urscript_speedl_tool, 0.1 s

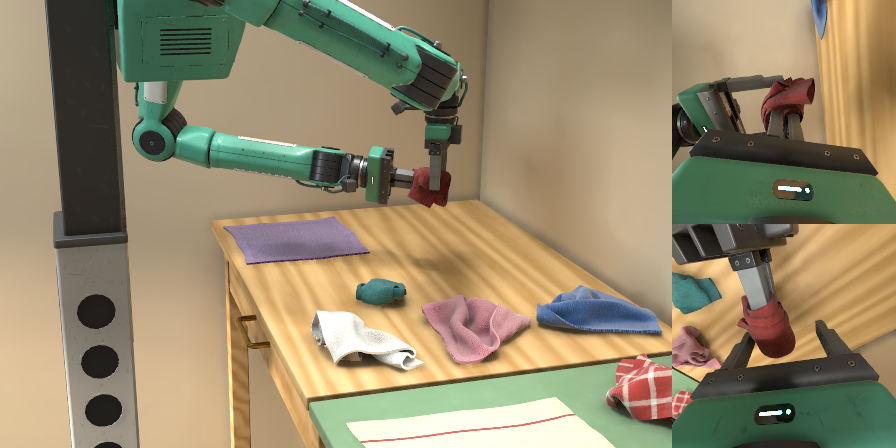R 212 520 1985, -1 100 -2, 23 2 97, 90. L 185 526 1977, 97 10 -22, -4 96 27, 4. Base. Camera 846, 0 30 95, 100 0 0

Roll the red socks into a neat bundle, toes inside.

speedl(in_tool([0.007, -0.005, 0.066, -0.01, -0.02, -0.01]), a=5) # right
rq_move(65) # right
speedl(in_tool([0.000, 0.000, 0.000, 0.00, 0.00, 0.00]), a=5) # left
rq_move(250) # left
set_base([0.000, 0.000, 0.00])
